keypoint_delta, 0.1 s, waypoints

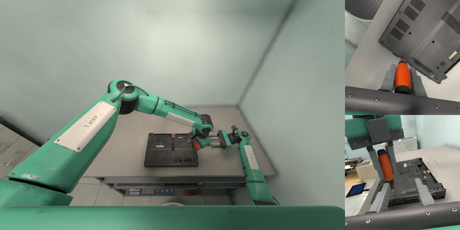R 226 637 390, -99 12 -1, -1 0 100, 50. L 152 631 350, 0 100 0, -45 0 90, 26. Base. Head 0 46. Camera 755, 0 72 69, 100 0 0

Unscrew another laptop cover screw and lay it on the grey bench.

R499500500 L500500500517500478482500521 B500500500 E503500
